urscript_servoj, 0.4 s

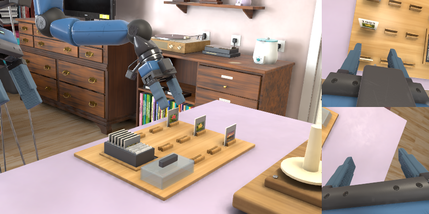R joints 3 6 111 2 -81 146, 585 -228 207, 59 2 -81, 44 -85 30, 94. L joints 11 -2 98 11 -60 -18, 549 269 88, 60 -5 -80, -8 -100 1, 59. Torso joints 793. Camera 1096 -548 378, -56 78 -30, 81 59 4
servoj([0.0442, 0.1023, 1.9303, 0.0423, -1.4060, 2.5408]) # right
rq_move(0) # right
servoj([0.1916, -0.0412, 1.7083, 0.1944, -1.0485, -0.3171]) # left
rq_move(94) # left
set_torso([0.793])

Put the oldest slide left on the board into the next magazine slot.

servoj([0.0436, 0.1025, 1.9301, 0.0413, -1.4061, 2.5414]) # right
servoj([0.2604, -0.0415, 1.7079, 0.2248, -1.0637, -0.3859]) # left
